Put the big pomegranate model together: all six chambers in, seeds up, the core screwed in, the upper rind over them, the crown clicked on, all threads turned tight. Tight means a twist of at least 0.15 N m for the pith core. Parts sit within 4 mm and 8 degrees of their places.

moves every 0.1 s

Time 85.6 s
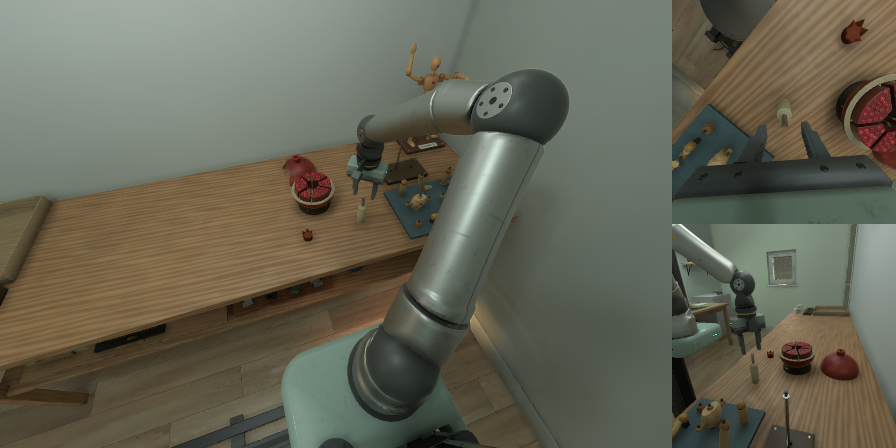C553 R524651395500600500407500536048e558543326

R500511500
R499517500
R499520500
R500521500
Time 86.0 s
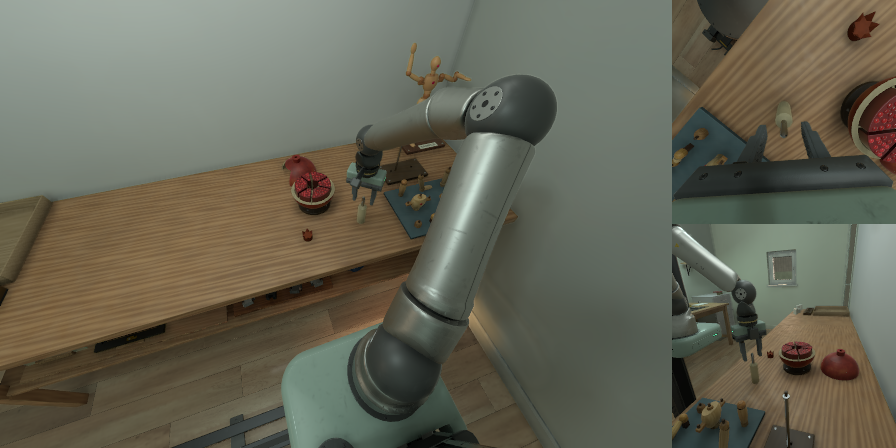C553 R524659395500600500407500536048e558546330

R500522500e504513512
R500522500e504513511
R500519500e501510510
R500515500e499507508
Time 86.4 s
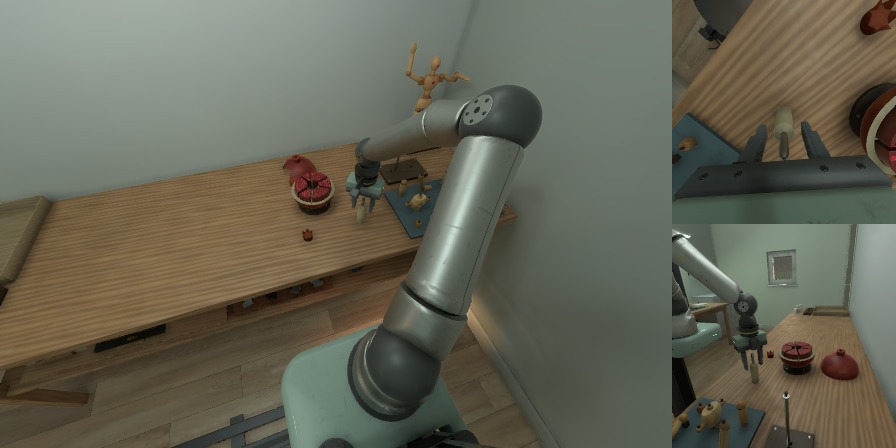C553 R524668395500600500407500536048e560551334

R500510500
R500505500
hold
hold
hold
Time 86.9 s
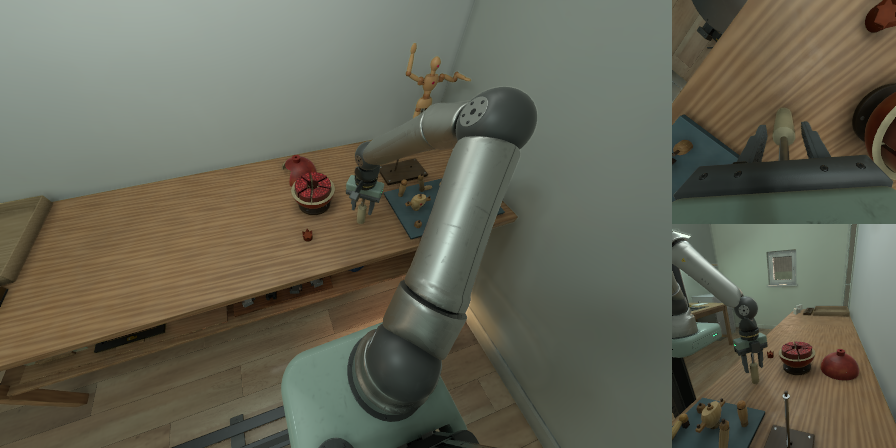C553 R524670395500600500407500536048e559553336

R500500500499500500460
R500500500499500500460
R500500500500500500471
hold
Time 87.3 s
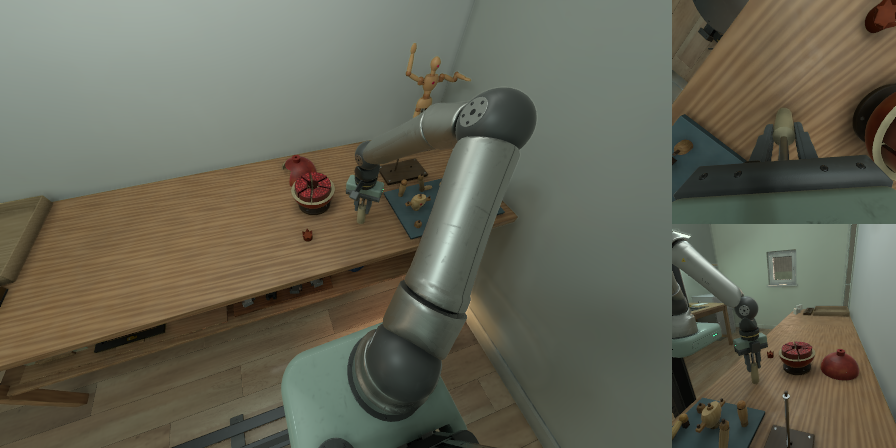C553 R524670395500600500407500536028e559553336

hold
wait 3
R500497500
R500493500500499500500
R499483501500496500500
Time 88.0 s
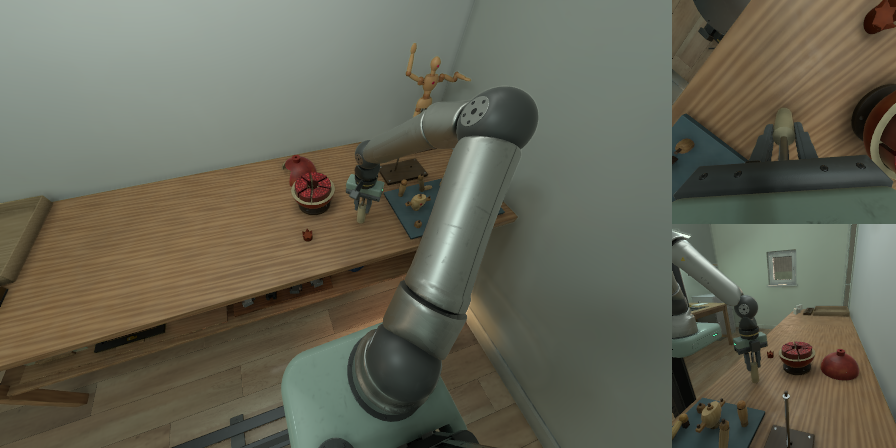C553 R524669395500600500406500535028e559552335

R496472502500492500500
R488463506500487500500
R479461510500484500500
R472464515500483500500
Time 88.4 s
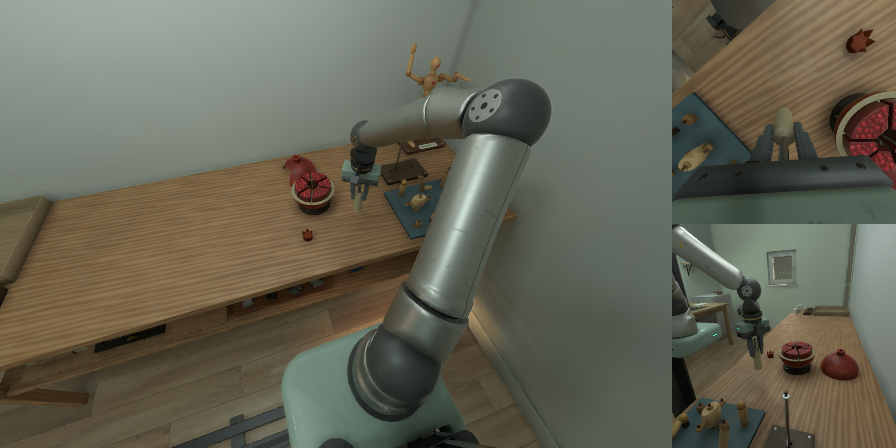C553 R519654397500600500402500517028e558548331

R465470518500483500500
R461477520500483500500
R459482521500483500500
R457487522500483500500
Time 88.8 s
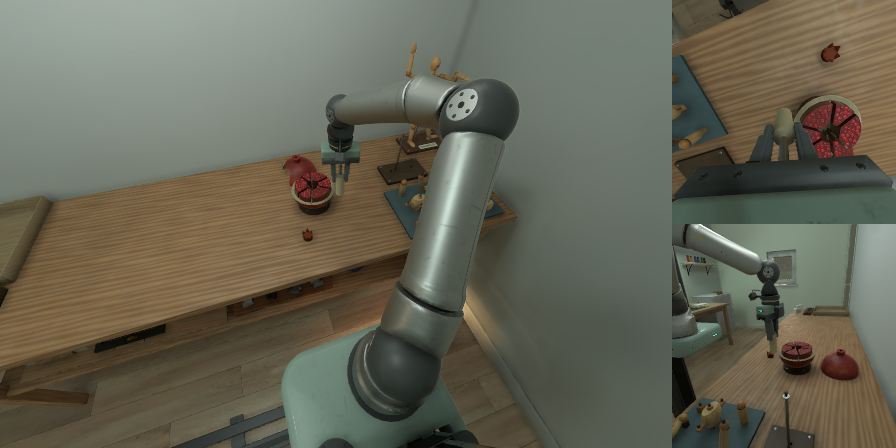C553 R502643406500600500400500491028e551551338

R457491522500484500500
R460496520500485500500
R466500517500487500500
R475505513501490500500
